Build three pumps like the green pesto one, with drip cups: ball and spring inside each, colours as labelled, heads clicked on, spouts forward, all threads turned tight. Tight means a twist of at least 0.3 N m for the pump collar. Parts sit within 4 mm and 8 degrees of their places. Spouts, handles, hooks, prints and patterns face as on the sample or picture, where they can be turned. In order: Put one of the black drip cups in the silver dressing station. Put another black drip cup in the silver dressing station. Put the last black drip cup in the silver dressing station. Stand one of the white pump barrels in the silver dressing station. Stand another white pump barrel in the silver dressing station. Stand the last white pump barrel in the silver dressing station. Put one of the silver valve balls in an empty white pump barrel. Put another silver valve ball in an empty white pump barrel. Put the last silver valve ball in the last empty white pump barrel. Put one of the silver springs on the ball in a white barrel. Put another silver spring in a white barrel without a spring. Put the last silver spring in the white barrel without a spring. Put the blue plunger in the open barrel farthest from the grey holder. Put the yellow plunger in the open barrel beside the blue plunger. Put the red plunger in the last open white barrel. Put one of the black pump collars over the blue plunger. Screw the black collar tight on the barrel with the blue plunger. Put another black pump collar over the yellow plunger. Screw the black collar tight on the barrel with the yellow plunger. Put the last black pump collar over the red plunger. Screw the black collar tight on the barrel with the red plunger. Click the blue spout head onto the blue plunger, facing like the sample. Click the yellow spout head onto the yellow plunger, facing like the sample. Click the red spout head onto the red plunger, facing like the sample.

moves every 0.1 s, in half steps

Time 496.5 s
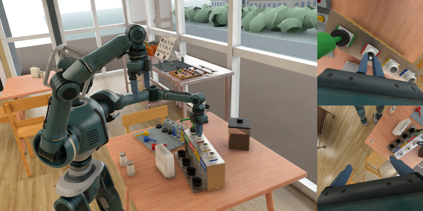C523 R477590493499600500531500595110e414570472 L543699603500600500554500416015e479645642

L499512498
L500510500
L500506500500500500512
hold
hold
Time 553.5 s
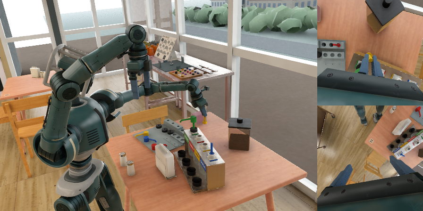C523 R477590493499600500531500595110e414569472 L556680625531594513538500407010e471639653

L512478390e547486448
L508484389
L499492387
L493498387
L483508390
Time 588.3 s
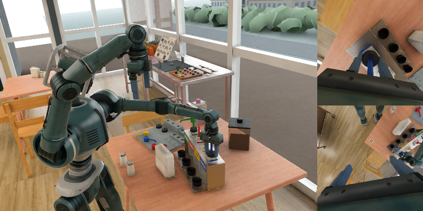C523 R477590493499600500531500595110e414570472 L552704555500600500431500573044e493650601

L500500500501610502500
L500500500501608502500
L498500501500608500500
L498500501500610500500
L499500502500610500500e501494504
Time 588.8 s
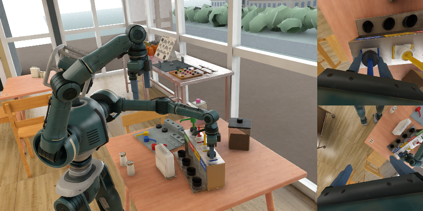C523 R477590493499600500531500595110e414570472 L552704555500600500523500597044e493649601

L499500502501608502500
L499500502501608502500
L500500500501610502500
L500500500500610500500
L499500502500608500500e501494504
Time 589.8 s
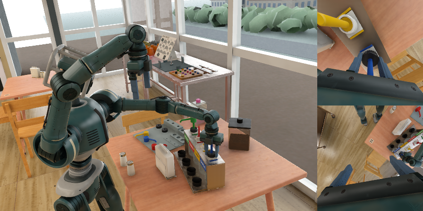C523 R477590493499600500531500595110e414570472 L552705555499600500580500440044e494647601

L500500500500608500500
L498500501500608500500
L499500502500610500500
L501500502500610500500e502494499
L501500502500608500500
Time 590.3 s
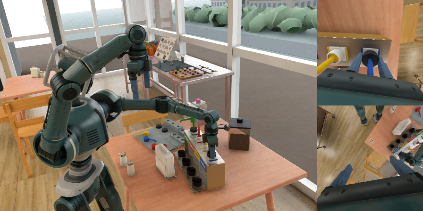C523 R477590493499600500531500595110e414570472 L552705555500600500493500400044e494647601

L501500502500602500511
L500500500501566502500
hold
hold
L499500498500492500500
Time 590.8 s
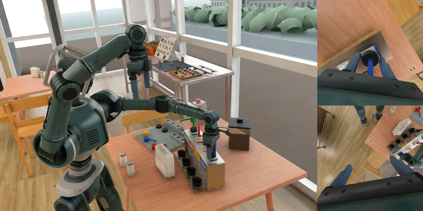C523 R477590493499600500531500595110e414570472 L552705555499600500448500415055e494647601

L500500500500456500500
L500500500500416500500e499498502
L500500500499396498500
L500500500501392498500
L500500500500392500500
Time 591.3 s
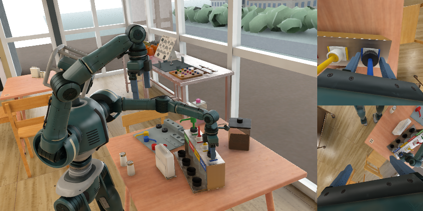C523 R477590493499600500531500595110e414570472 L552705555500600500515500401055e494647601

L500500500500392500500e500498500
L500500500500390500500
L500500500502390499500
L500500500500392500500
L500500500500392500500
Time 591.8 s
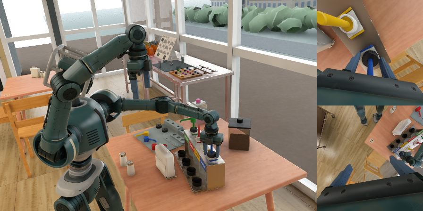C523 R477590493499600500531500595110e414570472 L552705555500600500591500458055e494648601

L500500500500390500500e500500500
L500500500500392500500
L500500500500392500500
L498500501500390500500
L500500500502390499500e501496498
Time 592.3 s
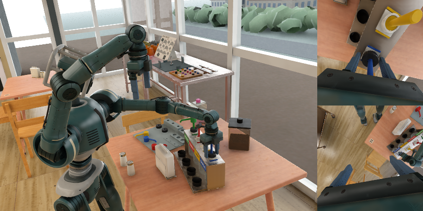C523 R477590493499600500531500595110e414570472 L552705555500600500585500553055e493649601

L500500500502392499500
L500500500500392500500
L500500500500392500500
L501500502500390500500
L500500500500390500500e500500500
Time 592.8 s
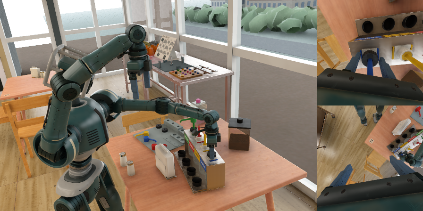C523 R477590493499600500531500595110e414570472 L552705555499600500503500600055e493649601

L500500500500392500500
L500500500500392500500
L499502498500392500500
L500500500502392499500e498500501
L500498500502392499500
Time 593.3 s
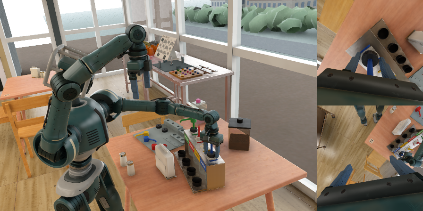C523 R477590493499600500531500595110e414570472 L552705555499600500418499557055e493650601

L500498500500390500500
L499500498499390498500
L500502500501392498500e501502502
L500500500500392500500
L502498499500398500500
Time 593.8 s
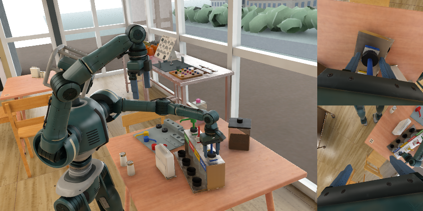C523 R477590493499600500531500595110e414570472 L552705555500600500407500463055e493650601

L500500500500434500500
hold
hold
L500500500500500500487
hold
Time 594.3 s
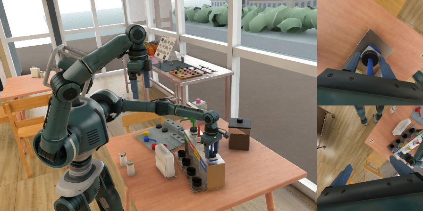C523 R477590493499600500531500595110e414570472 L552705555499600500422500438053e493651600

hold
hold
hold
hold
L500500500500544500500
L500500500500588500500
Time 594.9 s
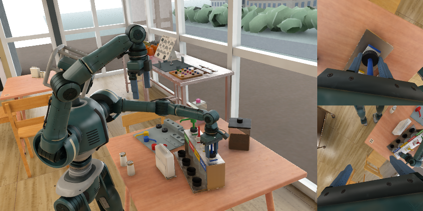C523 R477590493499600500531500595110e414570472 L552705555500600500411500455044e493651600

L500502500500608500500e502488501
L500502500500608500500
L500502500500608500500
L500502500501610502500
L500502500499610502500
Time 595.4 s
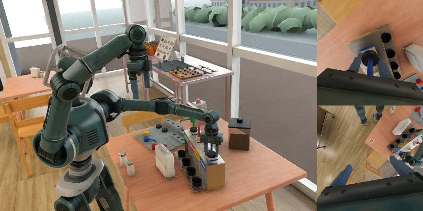C523 R477590493499600500531500595110e414570472 L552705555500600500413499550044e493650601

L498502501498608501500
L498502501500608500500
L500502500500608500500e502492499
L500502500501608502500
L500502500501608502500
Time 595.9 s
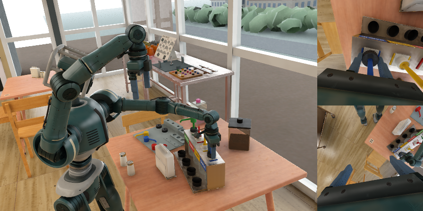C523 R477590493499600500531500595110e414570472 L552705555500600500493500600044e493649601

L498502501500610500500
L499502502500610500500
L499502502501608502500
L501502502501608502500e499494498
L501502502500608500500
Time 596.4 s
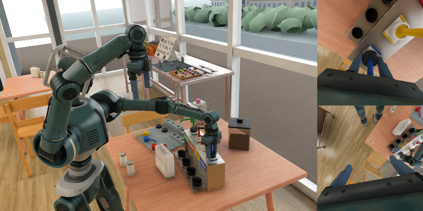C523 R477590493499600500531500595110e414570472 L552705555500600500580500560044e494648601

L501502502500608500500
L501502502501608502500
L501502502501608502500e498494501
L499502502500608500500
L499502502500610500500
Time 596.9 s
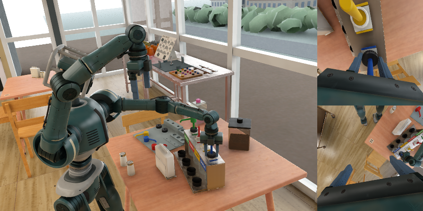C523 R477590493499600500531500595110e414570472 L552705555500600500594500467044e494647601

L501502502501610502500
L501502502501608502500
L501502502500608500500e501494502
L501502502500608500500
L501502502500608500500
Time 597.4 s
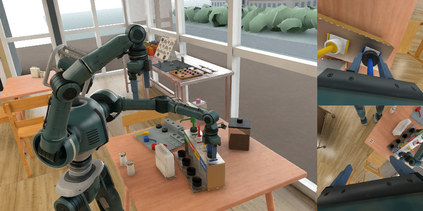C523 R477590493499600500531500595110e414570472 L552705555500600500525500403044e494647601

L501502502501608502500
L501502502501608502500
L501502502500602500500
L500500500500566500496
L500500500500526500500
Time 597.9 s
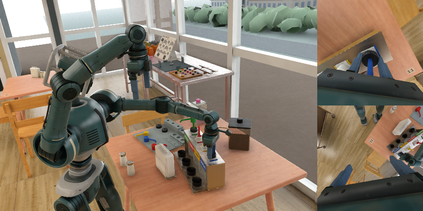C523 R477590493499600500531500595110e414570472 L552705555499600500451500413044e494647601

hold
hold
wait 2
L500500500500502500511
hold
L500500500500502500500
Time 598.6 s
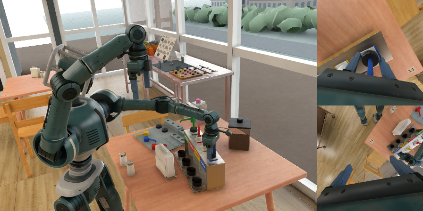C523 R477590493499600500531500595110e414570472 L552705555499600500450500414054e494647601

hold
L500500500500476500500e501490502
L500500500500432500500
L500498500500400500500
L500500500500390500500
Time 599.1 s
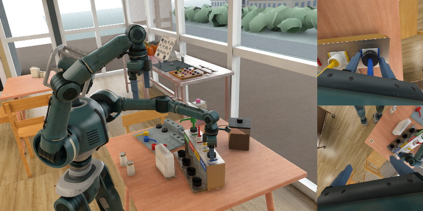C523 R477590493499600500531500595110e414570472 L552705555499600500499500400054e494647601

L500500500502412499500
L500500500502454499500
L500500500500488500500
hold
L500500500500500500485
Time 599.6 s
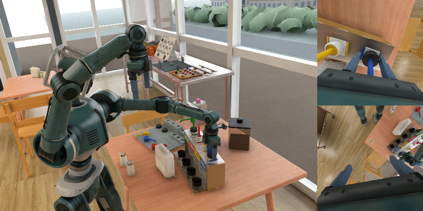C523 R477590493499600500531500595110e414570472 L552705555499600500529500404054e494647601

L500500500500500500500
hold
hold
hold
hold
L500500500500500500493
L500500500500500500504
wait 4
L500500500500518500500
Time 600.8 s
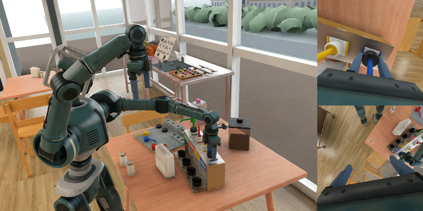C523 R477590493499600500531500595110e414570472 L552705555500600500528500404043e494647601

L500500500500532500500
L498500501500526500500
hold
hold
hold
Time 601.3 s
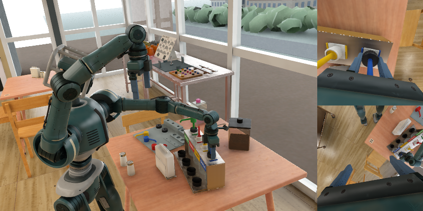C523 R477590493499600500531500595110e414570472 L552705555500600500514500401043e494647601

L501500502501540502508
L501500502501580502500e501494496
L500502500500598500500
L498502501500592500500
L499500502500560500500
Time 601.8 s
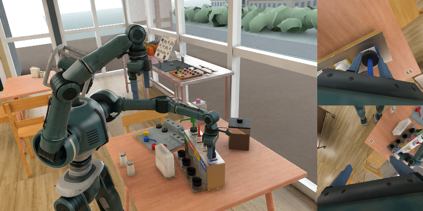C523 R477590493499600500531500595110e414570472 L552705555499600500450500413044e494647601

L501500502
hold
L500500500500502500500
hold
L500500500500502500511
hold
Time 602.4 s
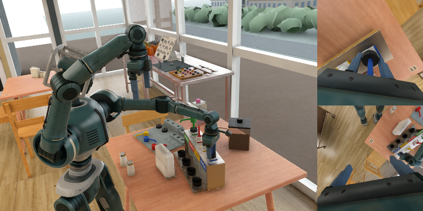C523 R477590493499600500531500595110e414570472 L552705555499600500446500416052e494647601

hold
hold
L500500500500492500500
L500500500500454500500
L500500500500414500500e502494499
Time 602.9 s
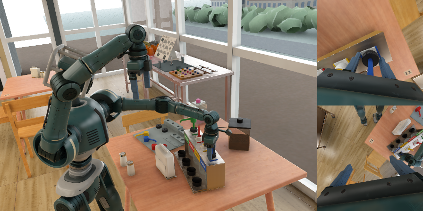C523 R477590493499600500531500595110e414570472 L552706555499600500466500406054e494647601

L500500500500392500500
L502498499502394499500
L500500500502432499500
hold
L500502500500496500500
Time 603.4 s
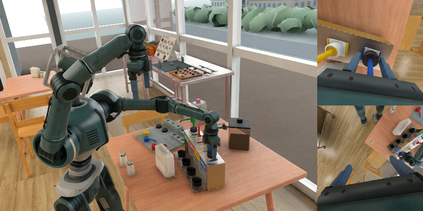C523 R477590493499600500531500595110e414570472 L552705555499600500525501403054e494647601

L500502500500500500485
hold
hold
hold
hold
L500500500500500500493
L500500500500500500504
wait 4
L500500500500518500500
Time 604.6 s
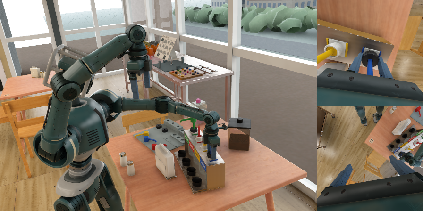C523 R477590493499600500531500595110e414570472 L552706555499600500525500403044e494647601

L500500500500532500500
L498500501500526500500
hold
hold
L501500502500502500490
hold
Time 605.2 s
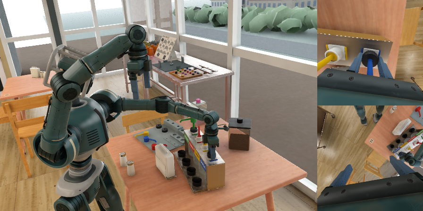C523 R477590493499600500531500595110e414570472 L552706555500600500510500401043e494647601

L501500502500506500500
L500500500500520500500
L498500501501532502500
L498500501501526502500
L499500502500512500500
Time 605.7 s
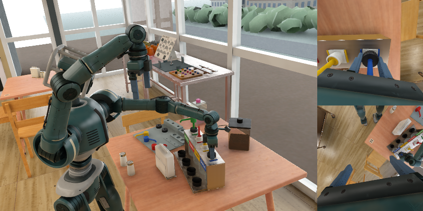C523 R477590493499600500531500595110e414570472 L552706555499600500496500400042e494647601

hold
hold
L501500502500504500512
hold
hold
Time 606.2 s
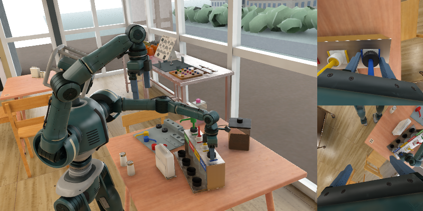C523 R477590493499600500531500595110e414570472 L552706555500600500494500400054e494647601

hold
L499496498
L499484498
L498470499
L491464499
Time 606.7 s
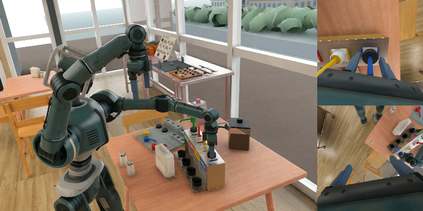C523 R477590493499600500531500595110e414570472 L552701555500600500493500400054e494646602

L480464498502498499508
L457454503502492499500
L435444513500486500500e493472567
L421442535498476501500
L419448556501468502500
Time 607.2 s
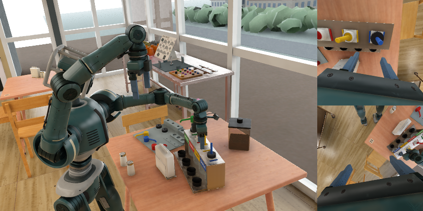C523 R477590493499600500531500595110e414570472 L537688559500600500507500400062e492640615

L424458573501464502500
L429468584501464502500
L434476593499464502500
L438482598501464502500
L443488601500464500500
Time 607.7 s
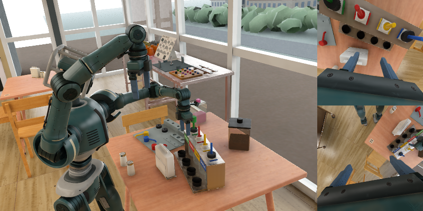C523 R477590493499600500531500595110e414570472 L520681582500600500538500407062e481639641

L447494602501464502500
L450498605501464502500
L453500606501464502500
L455504608500464500500
L457508607500464500500
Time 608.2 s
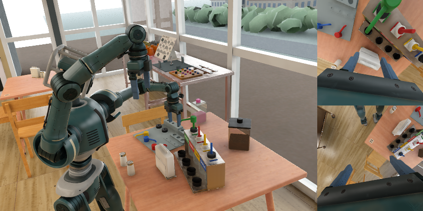C523 R477590493499600500531500595110e414570472 L507681610501600499566499425062e459639662

L460510608501464502500
L464512607501464502500
L466516607501464502500
L468520606500464500500
L469524605500464500500e418496519
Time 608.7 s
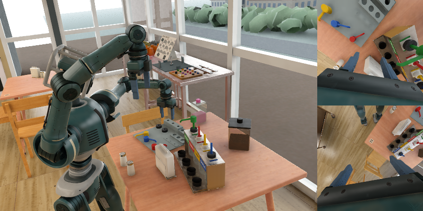C523 R477590493499600500531500595110e414570472 L498685638500600499587499451062e434637673

L470526607500466500500e425502514
L472530607500466500500e435500507
L476534606500464500500
L478538605502464499500
L479540603502464499500
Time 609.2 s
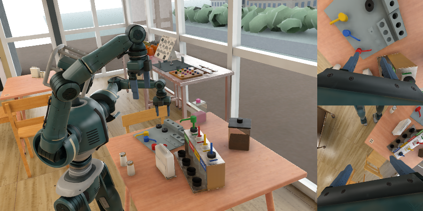C523 R477590493499600500531500595110e414570472 L491694666501600499598499481062e417636675

L481546602500466500500
L485552601500466500500
L490558597500464500500
L493564592502464499500e515512502
L497572587502464499500
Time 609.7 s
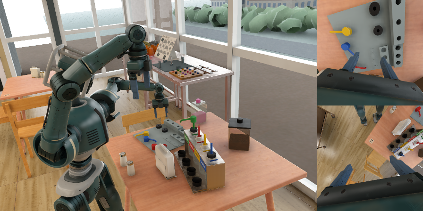C523 R477590493499600500531500595110e414570472 L487709692501600499599500514062e416636675

L501580579500466500500
L508588569500468500500
L513594557500470500500
L516590539500480500500
L516576526502490499500
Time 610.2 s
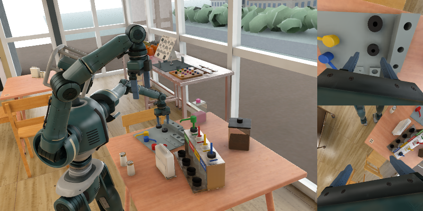C523 R477590493499600500531500595110e414570472 L490732708500600499593500537062e433640673

L513550515502496499500
L508528506
hold
hold
hold
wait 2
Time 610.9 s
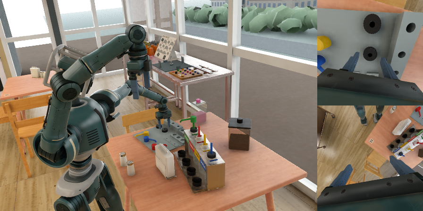C523 R477590493499600500531500595110e414570472 L491737709501600500592499538062e441642671

L500512500
L499522498
L499526498
L500526500500500500488
L500522500
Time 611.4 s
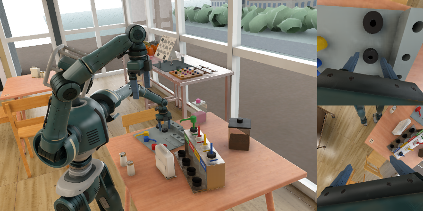C523 R477590493499600500531500595110e414570472 L491741709501600500592499538062e445643669

L498518501
L500512500
L500506500
L500502500
hold
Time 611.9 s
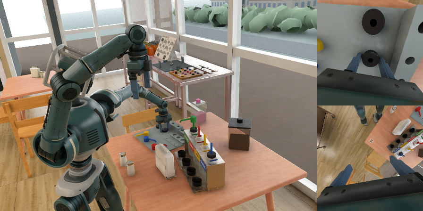C523 R477590493499600500531500595110e414570472 L491745709501600500592499538050e447644668

L500500500500500500492
hold
hold
L500500500500500500497
hold
hold
L500500500500500500496
L500500500500500500508
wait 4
L500484500
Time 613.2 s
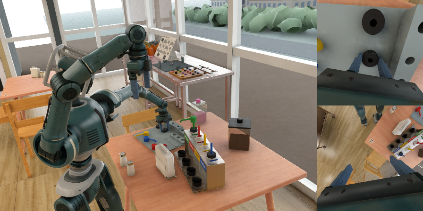C523 R477590493499600500531500595110e414570472 L491745709501600500592499538043e447644668

L501462498500498500500
L505430490500494500500
L509408481500486500500
L515398468501478502500
L521398454501470502500
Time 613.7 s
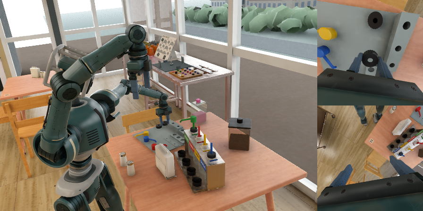C523 R477590493499600500531500595110e414570472 L493727705501600500588500547043e433640673

L526404442502466501500
L528412433500464500500
L532420426500464500500
L534426421498464501500
L537432416499466502500
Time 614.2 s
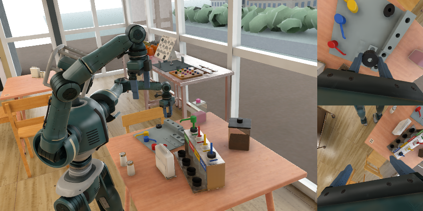C523 R477590493499600500531500595110e414570472 L501704687501600501569499572043e427638674

L536436414501466502500
L538440411500464500500
L537444409500464500500
L538446407498464501500
L540450406498464501500
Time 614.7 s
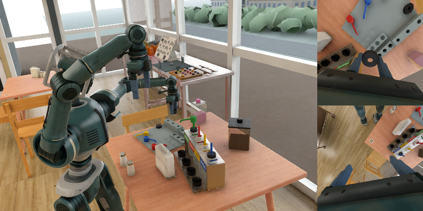C523 R477590493499600500531500595110e414570472 L511688664500600501543500590043e437638672

L542452406500464500500
L542456404500466500500
L542460404499466498500
L542462404499464498500
L543464401500464500500
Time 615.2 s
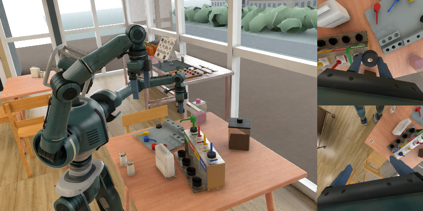C523 R477590493499600500531500595110e414570472 L522676638500600500512500599043e454637665

L542468399498464501500e571486453
L544472399498464501500e570482447
L544476399499464498500
L544482397499466498500
L544486397499466498500
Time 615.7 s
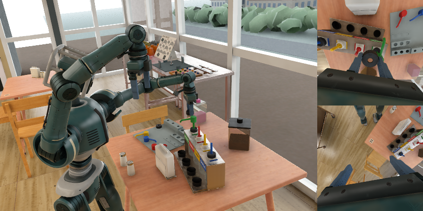C523 R477590493499600500531500595110e414570472 L533669611500600500480500598043e473634650

L544494397500464500500
L544502397500464500500
L544518399499466498500
L540534406499470498500e541502423
L531552430499480498500e527510444
